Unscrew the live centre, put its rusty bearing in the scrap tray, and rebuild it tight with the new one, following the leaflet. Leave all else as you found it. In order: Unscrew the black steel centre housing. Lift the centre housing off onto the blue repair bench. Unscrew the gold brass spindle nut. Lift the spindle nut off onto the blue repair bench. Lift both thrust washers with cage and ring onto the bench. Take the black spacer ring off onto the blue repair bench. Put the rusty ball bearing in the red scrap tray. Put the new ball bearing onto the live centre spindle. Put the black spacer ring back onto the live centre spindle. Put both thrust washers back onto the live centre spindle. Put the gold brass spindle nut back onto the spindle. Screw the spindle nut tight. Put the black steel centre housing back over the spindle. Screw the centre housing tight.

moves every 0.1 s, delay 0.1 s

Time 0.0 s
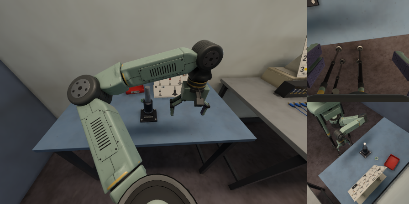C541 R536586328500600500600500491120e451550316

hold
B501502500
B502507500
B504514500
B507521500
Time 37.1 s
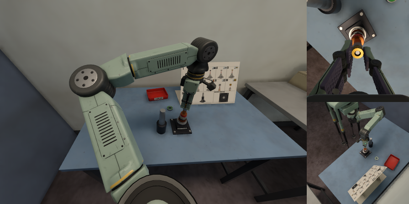C541 R540586344500600500542500591020e456543316

R500500500500439500500e500501500
R500500500500440499500e500500500
R500500500500439499500e499502501
R500500500500440500500e500500500
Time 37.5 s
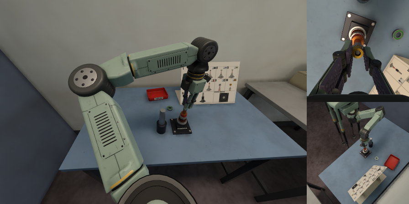C541 R540586344500600500454500589020e456542316

R500500500500440500500e500499499
R500500500500439499500e499503501
R500500500500439499500e499499499
R500499500500439500500e500498499
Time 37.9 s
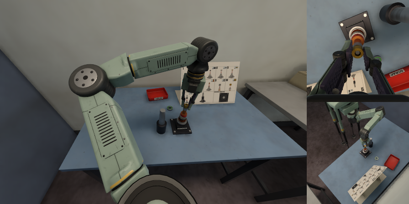C541 R540586344500600500402500520020e456542316

R500499500500439500500e500503502
R500499500500440499500e499499499
R500499500500440499500e499499499
R500500500500439500500e500493496
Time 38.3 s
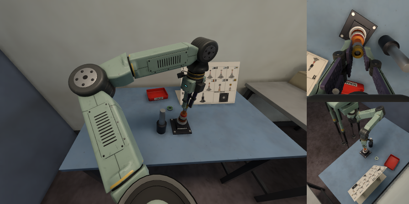C541 R540586344500600500422500437020e456542316

R500500500500439500500e500495497
R500500500500444500511e500492495
R500500500500463500500
hold
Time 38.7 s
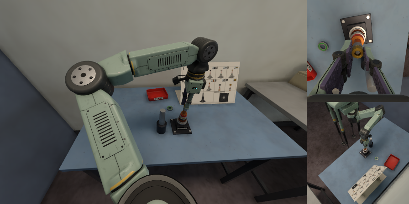C541 R540586344500600500488500401021e456539314

hold
hold
R500500500500500500500
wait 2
R500500500500525500500
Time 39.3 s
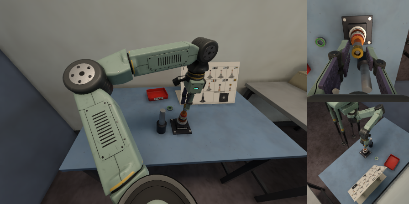C541 R540586344500600500500500400031e456538313

R500500500500550500500e499524514
R500500500500560500500
R500500500500560500500
R500500500500560500500e502518509
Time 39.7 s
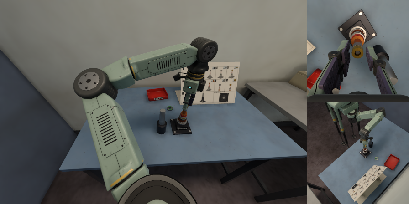C541 R540586344500600500436500423031e456546318

R500500500500560500500e502510505
R500500501501562500500e501501501
R500500501501561500500e500502501
R499500500500561500500e500498499
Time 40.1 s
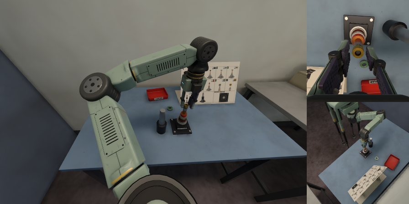C541 R540586344500600500400500502031e457551320

R500500500500560500500e500500500
R500500500500559500500e500500500
R500501500500560500500e501499500
R500500500501561500500e501501501
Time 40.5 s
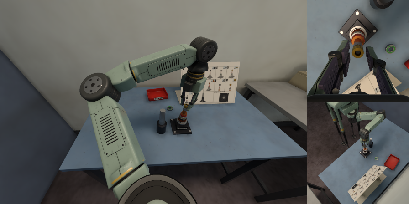C541 R540586344501600500430500571031e457551320

R500500500501560500500e501499500
R501500500500560500500e501501501
R500500500500562500500e501499500
R500500500500562500500e501499500
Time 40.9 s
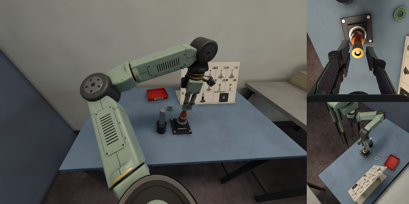C541 R540586344500600500511500599031e457551321

R500500500500561500500e501500500
R500500500500559500500e500498499
R500500500500561500500e500502501
R500500499501559500500e500499500
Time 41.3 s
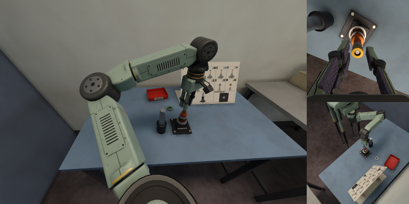C541 R540586344500600500590500543031e457550320

R501500500500555500469e501503502
R500500500500536500500
R500500500500511500500
R500500500500479500500
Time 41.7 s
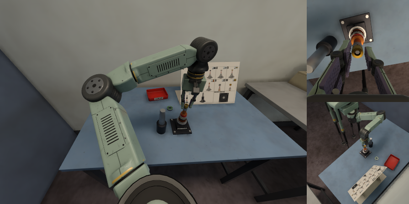C541 R540586344500600500598500482026e457552321

R500500500500453500500
R500499500500441500500
R500499500500439500500
R500499500500440500500e500485492
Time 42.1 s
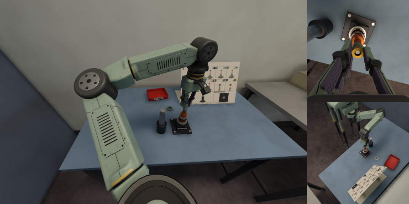C541 R540586344500600500589500545020e456546318

R500499500500439500500e500497498
R500499500500439500500e500498499
R500499500500439500500e500499500
R500499500500440500500e500500500
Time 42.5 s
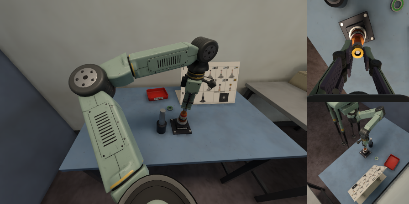C541 R540586344500600500520500598020e456542316

R500499500500440500500e500500500
R500499500500439500500e500502501
R500499500500438499500e499499499
R500499500500439499500e499498498
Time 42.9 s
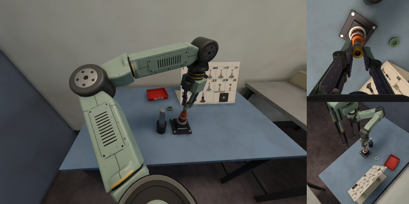C541 R540586344500600500436500577020e456542316

R500499500500440500500e500502501
R500499500500439500500e500499499
R500499500500439499500e499499499
R500499500500440499500e499502501
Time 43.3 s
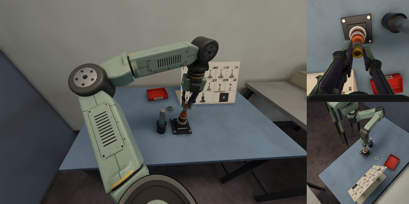C541 R540586344500600500400500497020e456542316

R500499500500440500500e500498499
R500499500500439500500e500499499
R500499500500440499500e499498498
R500499500500440499500e500496498
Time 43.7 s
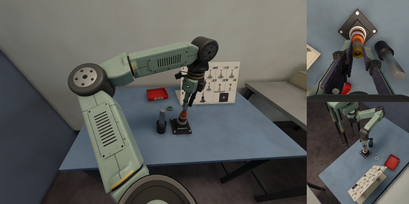C541 R540586344500600500439500421020e456541316

R500499500500444500511
R500499500500463500500e500490494
R500500500
hold
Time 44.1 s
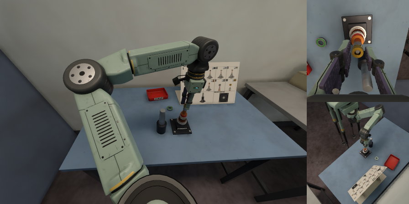C541 R540586344500600500498500400027e456538314

hold
hold
R500500500500525500500
R500500500500550500500
R500500500500559500500
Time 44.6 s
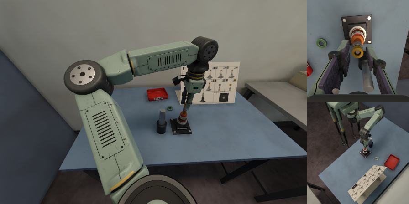C541 R540586344500600500486500401031e456540315

R500500500500561500500e502528515
R500500500500562500500e502521511
R500501500500561500500e501510505
R500500500501560500500e500500500
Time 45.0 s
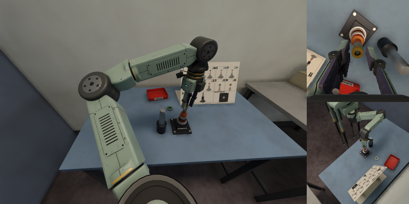C541 R540586344501600500414500449031e457550320

R500500500501560500500e500500500
R499500501500560501500e500498499
R500500500500560501500e501501501
R500500500500561500500e499501500
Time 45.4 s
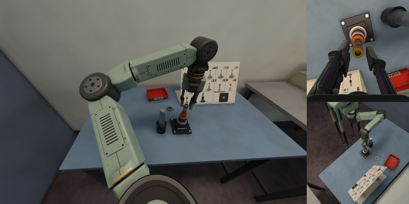C541 R540586344500600500406500534031e457550320

R500500500500561500500e499499499
R500500500500560500500e501501501
R501500500500561500500e500499500
R501500500500561500500e500501501
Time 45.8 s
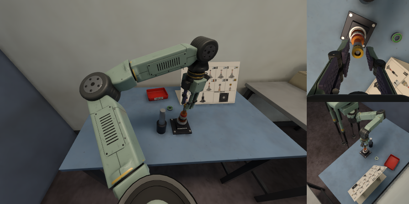C541 R540586344500600500457500590031e457550321

R500500500500560500500e500498499
R500500500500560500500e500501500
R500500500500561500500e500503501
R500500500500561500500e500500500
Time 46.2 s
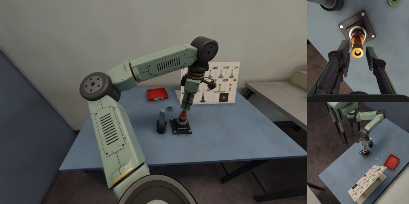C541 R540586344500600500544500590031e457550320

R500500500500560500500e500500500
R500500500500560500500e500497499
R500500500500554500469
R500500500500536500500e501506503
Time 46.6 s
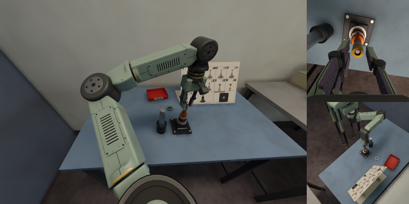C541 R540586344500600500599500512031e457551321

R500500500500511500500
R500500500500479500500
R500499500500453500500
R500499500500441500500
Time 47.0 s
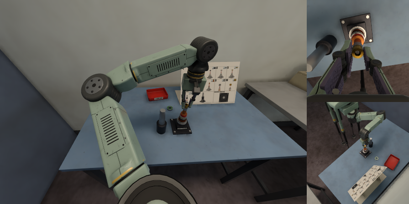C541 R540586344500600500600500493021e457551321

R500499500500440500500
R500499500500440500500e500485492
R500499500500440500500e500497498
R500499500500439500500e500497498
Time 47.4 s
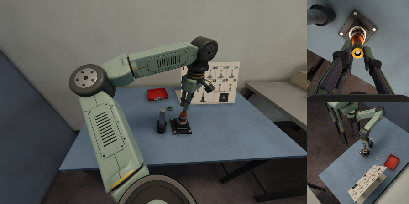C541 R540586344500600500569500572020e456542316

R500499500500440500500e500499500
R500499500500440500500e500501501
R500499500500438500500e500500500
R500499500500439500500e500502501
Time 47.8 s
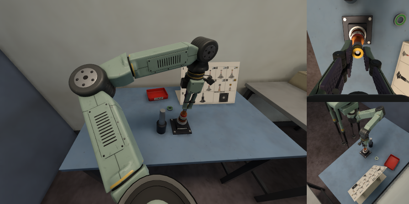C541 R540586344500600500487500599020e456542316

R500499500500439500500e500498499
R500499500500439499500e499499499
R500500500500441499500e499503501
R500500500500439500500e500499499
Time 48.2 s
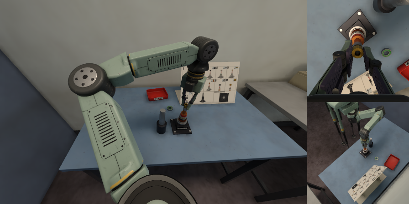C541 R540586344500600500414500551020e456542316

R500500500500440500500e500498499
R500500500500440499500e499502501
R500499500500440499500e500502501
R500499500500439500500e500500500
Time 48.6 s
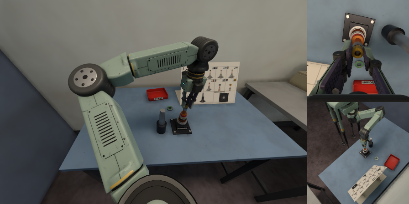C541 R540586344500600500406500465020e456542316

R500498500500440500500e500495497
R500498499500440500500e500494496
R500498499500444500500
R501499500500465500500
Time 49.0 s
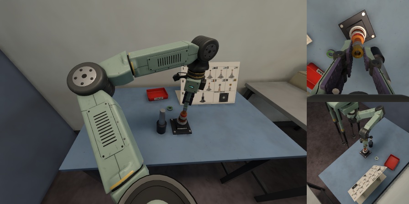C541 R540585344500600500469500405020e456540315

R500499500500486500500
R500500500
hold
R500498500500501500500
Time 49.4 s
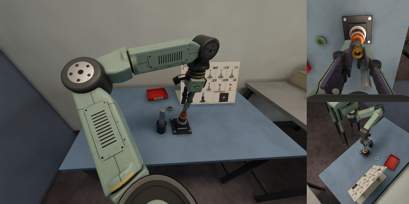C541 R540585344500600500501500400020e456536313

R500490500500503500500e501501502
R502483498500505500500
R512486492500513500500
R522497486500520500500
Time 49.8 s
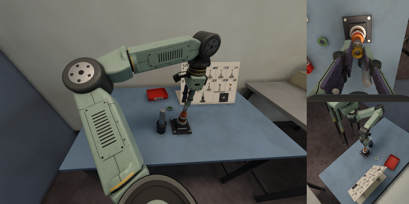C541 R541581343500600500496500400020e457537313

R528516482500521500500
R530533480500518500500
R531542479500516500500
R532543479500516499500e521519520
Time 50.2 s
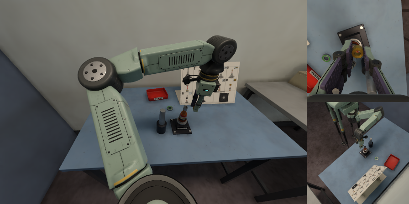C541 R551586336500600500469500405020e464539318

R531542479500515499500e523520520
R530543480500515499500
R527546481500516499500
R522547485500516499500
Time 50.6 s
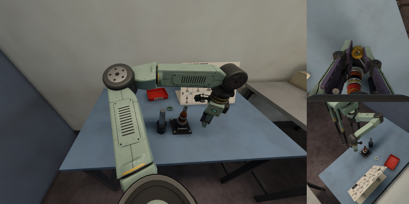C541 R565605327500600500448500414020e474547327

R514544490500515500500
R507539495500512500500
R503527498500507499500
R500515500
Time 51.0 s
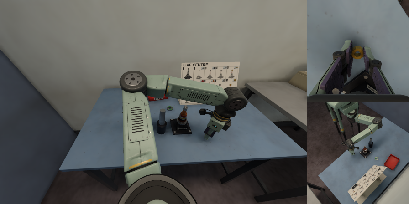C541 R571624323499600500431500427020e482555332

R500507501
R500503501500500500516
hold
hold
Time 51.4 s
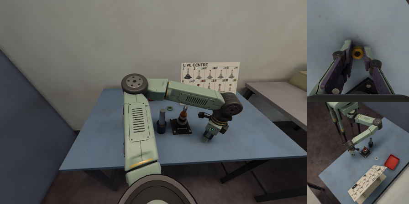C541 R572629323500600500429500429021e482557333

hold
hold
hold
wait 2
R500490500500499500500e499499499
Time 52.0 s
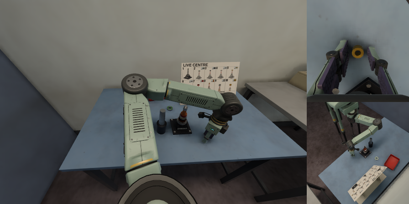C541 R571628323500600500429500429036e482557333

R499478500
R497463501500497500500
R494452504500495500505
R486452510500493500500
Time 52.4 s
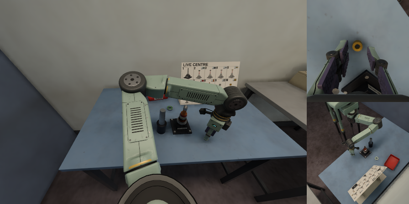C541 R571619323500600500431500427036e481553331

R475457516500492500510
R465471523499492501500e468494487
R457484529499493501508e463503487
R454498532500494500500e461509486
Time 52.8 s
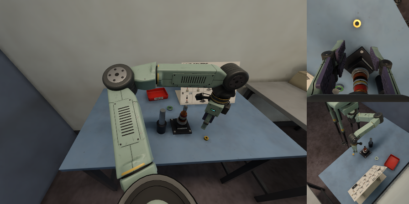C541 R564602328501600501438501421047e471546325

R455506530500495500505
R465508523500496501500
R476509516500497501500
R488511508500498501500
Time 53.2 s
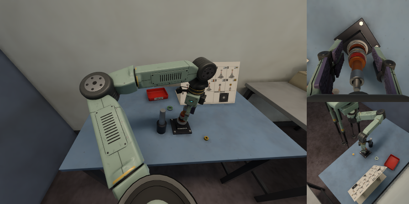C541 R544602342501600500446500416055e456550320

R496512503
R500508500
hold
hold
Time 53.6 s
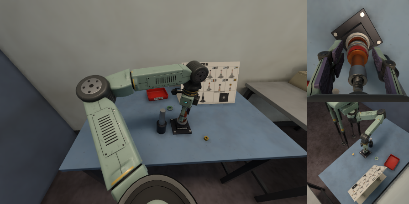C541 R540606344500600500447500415055e454552319

R500500500500500500460
R500501500500500500460
R500501500500500500460
R500500500500500500460
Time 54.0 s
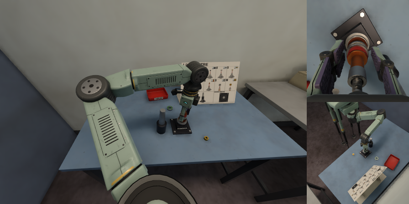C541 R540606344500600500447500415048e454552319

R500500500500500500460
hold
hold
hold
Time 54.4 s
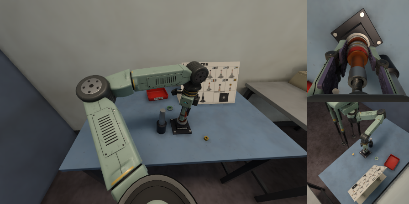C541 R540606344500600500447500415038e453552319

hold
hold
hold
hold
R500495500
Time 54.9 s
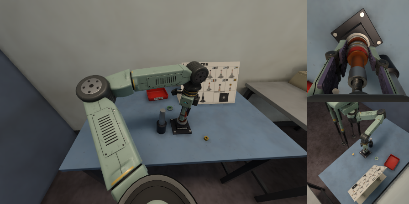C541 R540606344500600500447500415038e453552319

R500488500
R500479500
R500473500
R500470500
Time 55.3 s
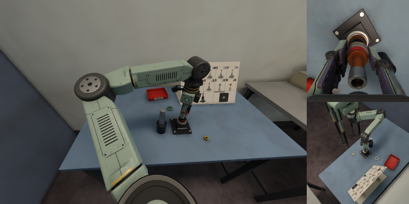C541 R540600344500600500447500415038e454550318

R500469500e504490498
R500471500
R500472500500500500500
R500477500
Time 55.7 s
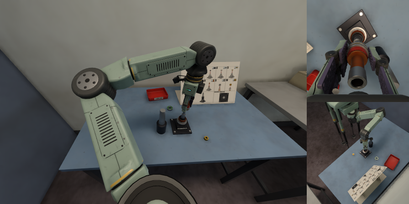C541 R540589344500600500447500415038e455545317

R500484500
R501492500
hold
hold
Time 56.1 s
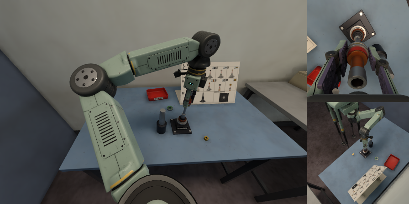C541 R540582344500600500447500415038e457542316

hold
R500492500
R502485500
R513488501
R524499502
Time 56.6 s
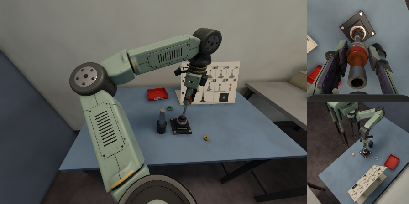C541 R541579344500600500447500415038e458540316

R532517502
R534533502e523511518
R534541502e523516519
R534544502e524517518
